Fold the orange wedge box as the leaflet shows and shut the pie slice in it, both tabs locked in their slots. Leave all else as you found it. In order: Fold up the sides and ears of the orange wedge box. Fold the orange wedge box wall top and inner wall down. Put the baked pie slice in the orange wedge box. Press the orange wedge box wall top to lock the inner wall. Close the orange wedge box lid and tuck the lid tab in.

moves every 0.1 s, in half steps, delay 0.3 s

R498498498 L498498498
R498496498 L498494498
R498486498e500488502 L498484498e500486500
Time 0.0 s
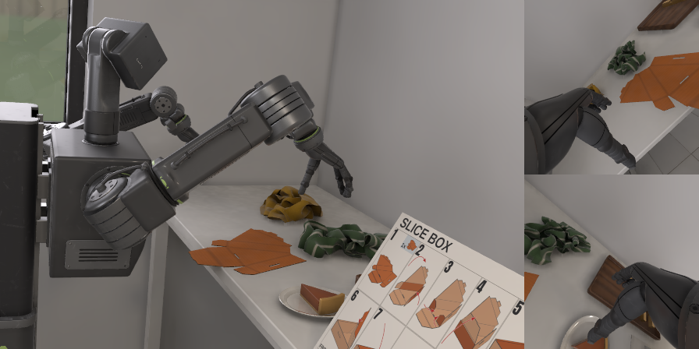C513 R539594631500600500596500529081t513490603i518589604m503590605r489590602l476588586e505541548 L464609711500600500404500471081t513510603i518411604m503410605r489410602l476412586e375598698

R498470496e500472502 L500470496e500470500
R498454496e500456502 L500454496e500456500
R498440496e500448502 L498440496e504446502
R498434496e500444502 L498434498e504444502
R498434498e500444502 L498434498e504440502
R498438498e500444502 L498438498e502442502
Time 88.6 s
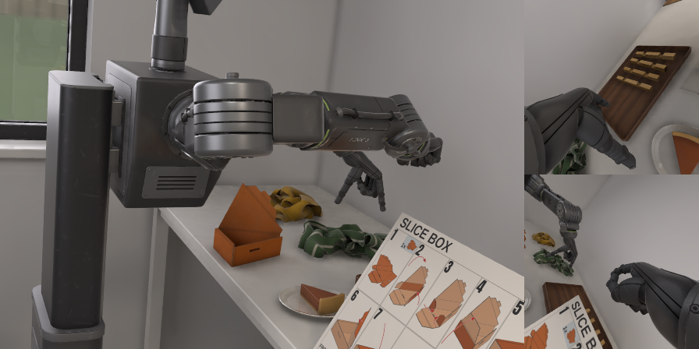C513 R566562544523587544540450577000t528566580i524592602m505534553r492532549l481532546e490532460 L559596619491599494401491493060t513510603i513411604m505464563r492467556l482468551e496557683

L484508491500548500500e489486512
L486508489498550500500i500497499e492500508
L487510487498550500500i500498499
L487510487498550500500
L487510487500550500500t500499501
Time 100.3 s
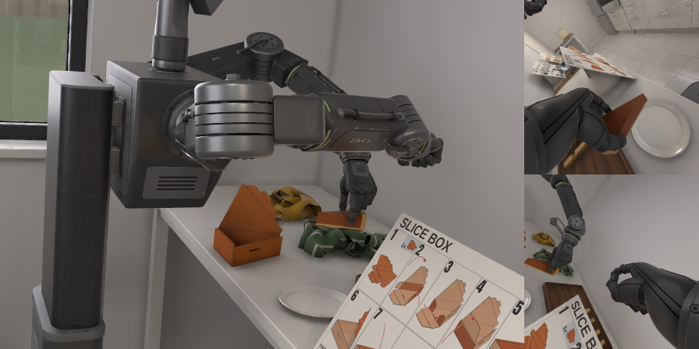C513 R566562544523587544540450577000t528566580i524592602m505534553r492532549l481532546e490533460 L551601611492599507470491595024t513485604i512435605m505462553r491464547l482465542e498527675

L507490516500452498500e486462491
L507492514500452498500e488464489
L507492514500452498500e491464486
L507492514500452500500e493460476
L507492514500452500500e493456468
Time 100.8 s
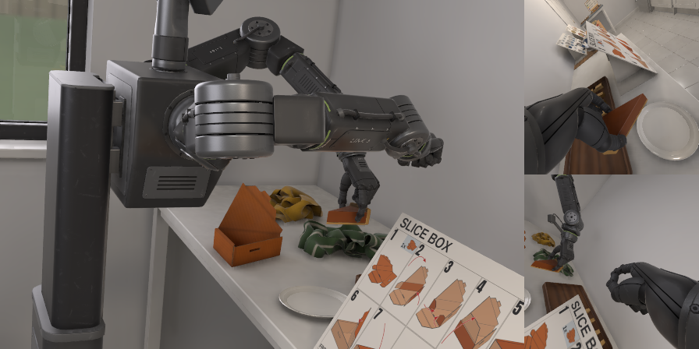C513 R566562544523587544540450577000t528566580i524592602m505534553r492532549l481532546e490533460 L553600614490599504439491579024t513485604i512435605m505462553r491464547l482465542e495519674

L507492514500452500500e496452460
L507492514500450500500e496450452
L507492514500450500500e499448444
L507494514500452500500e499450436
L507494516500452500500e499454432
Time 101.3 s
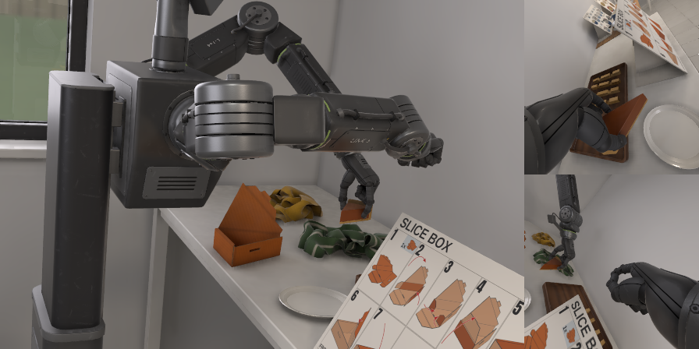C513 R566562544523587544540450577000t528566580i524592602m505534553r492532549l481532546e490533460 L555599617490599500416491553023t513485604i512435605m505462553r491464547l482465542e493510668

L507494516500452498500e499462434
L507492516500450498500t500488498e499470444
L507492516500450498500e500482462
L507492516500450500500e503494480
L507492514500454500500e504502496
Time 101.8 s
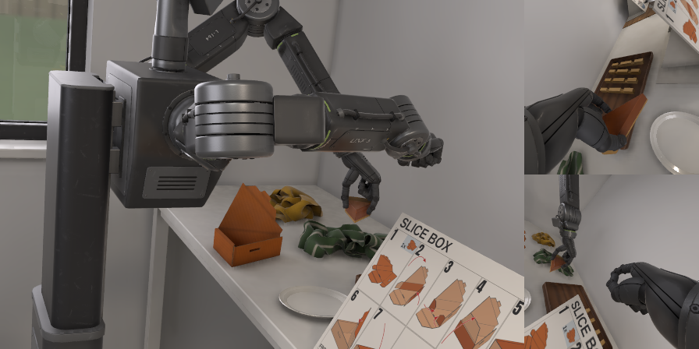C513 R566562544523587544540450577000t528566580i524592602m505534553r492532549l481532546e490533460 L558598620490599497403491522023t513485604i512435605m505462553r491464547l482465542e493501655

L506492510500468500500e504504502
L502494506500482498500e504504502
hold
hold
hold
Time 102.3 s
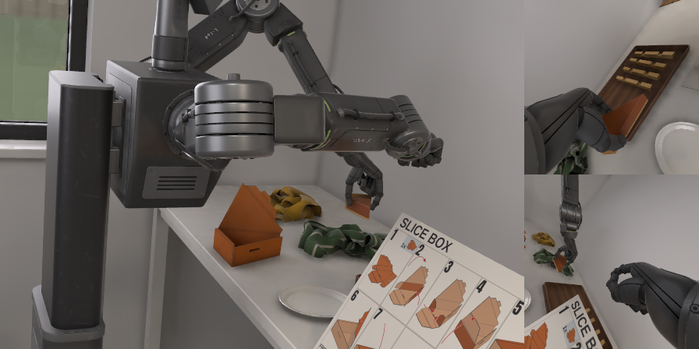C513 R566562544523587544540450577000t528566580i524592602m505534553r492532549l481532546e490532460 L560597622492599494401491494023t512485604i512435605m505462553r491464547l482465542e493500653

hold
B498503503
B493510510
L494498504500500500500 B484521521
B476531532
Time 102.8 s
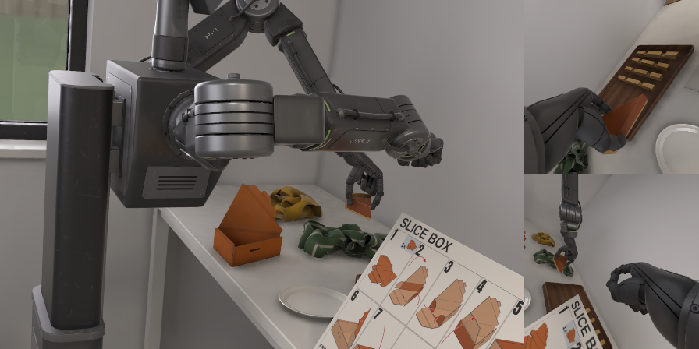C513 R566562544523587545540450577000t528566580i524592602m505534553r492532549l481532546e490532460 L559597622492600494401492493023t512485604i512435605m505462553r491464547l482465542e492500654

B469540541
L488496505 B464546547
B461549551
B461549552
B463547549
